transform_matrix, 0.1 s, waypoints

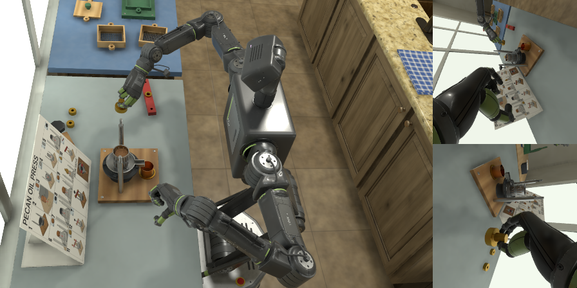R 474 -268 135, 63 -1 -78, 0 100 -1, 17, tips 16 32 124, 24 64 125, 7 63 125, -10 42 56, -22 42 51. L 373 316 292, 63 0 -78, 0 100 -1, 33, tips 15 -14 109, 16 -81 110, 6 -43 74, -10 -40 66, -21 -39 60. Base. Camera 441 1003 1447, -18 -62 -77, -98 11 15
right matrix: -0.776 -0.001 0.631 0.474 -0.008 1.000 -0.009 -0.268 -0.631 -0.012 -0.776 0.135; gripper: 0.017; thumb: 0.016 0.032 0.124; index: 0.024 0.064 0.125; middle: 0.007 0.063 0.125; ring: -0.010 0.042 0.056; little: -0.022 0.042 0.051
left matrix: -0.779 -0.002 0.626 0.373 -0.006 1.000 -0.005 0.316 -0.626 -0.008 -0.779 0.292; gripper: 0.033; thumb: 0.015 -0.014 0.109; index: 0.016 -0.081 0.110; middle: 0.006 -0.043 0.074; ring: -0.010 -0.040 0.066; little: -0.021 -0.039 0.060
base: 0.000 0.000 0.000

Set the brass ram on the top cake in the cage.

right matrix: -0.777 -0.003 0.629 0.451 0.000 1.000 0.005 -0.203 -0.629 0.004 -0.777 0.156; gripper: 0.003; thumb: 0.017 0.052 0.116; index: 0.022 0.054 0.122; middle: 0.006 0.054 0.121; ring: -0.011 0.042 0.056; little: -0.021 0.041 0.051
left matrix: -0.779 -0.002 0.627 0.373 -0.007 1.000 -0.006 0.315 -0.627 -0.009 -0.779 0.292; gripper: 0.034; index: 0.015 -0.081 0.110; ring: -0.010 -0.039 0.066; little: -0.022 -0.040 0.058
base: -0.001 0.000 0.000
